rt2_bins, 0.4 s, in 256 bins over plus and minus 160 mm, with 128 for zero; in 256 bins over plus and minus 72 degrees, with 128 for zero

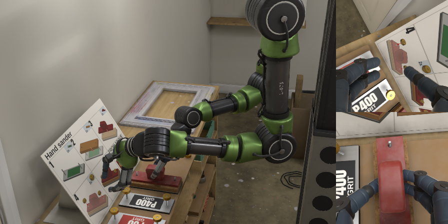R 450 129 930, 47 1 -88, 3 -100 1, 26, tips 0 -22 145, 12 21 146, -12 21 146. L 527 336 1025, 49 12 -86, 77 -52 36, 36, tips 0 27 146, 12 -26 146, -12 -26 147. Base. Camera 36 1272 1781, 27 -85 -45, -96 -28 -3

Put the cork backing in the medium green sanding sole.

0 128 128 128 128 128 128 183 128 115 131 128 139 130 128 139 130 128 128 128 128 128 128 182 128 128 128 128 128 128 128 128 128 128 128 128
